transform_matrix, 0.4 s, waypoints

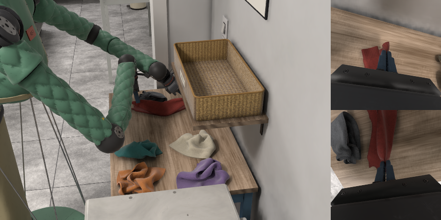R 544 237 857, 17 0 -99, 1 -100 0, 4. L 792 228 859, 67 1 -74, 1 -100 0, 3. Base. Camera 495 -1550 1871, 9 85 -52, 99 -12 -3
right matrix: 0.985 0.014 0.170 0.544 0.014 -1.000 0.000 0.237 0.170 0.002 -0.986 0.857; gripper: 0.004
left matrix: 0.743 0.011 0.670 0.792 0.009 -1.000 0.005 0.228 0.670 0.002 -0.743 0.859; gripper: 0.003
base: 0.000 0.000 0.000

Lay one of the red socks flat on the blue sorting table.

right matrix: 0.985 0.024 0.172 0.544 0.024 -1.000 0.003 0.262 0.172 0.001 -0.985 0.836; gripper: 0.007
left matrix: 0.775 0.011 0.632 0.792 0.010 -1.000 0.006 0.253 0.632 0.002 -0.775 0.837; gripper: 0.000
base: 0.000 -0.001 0.001
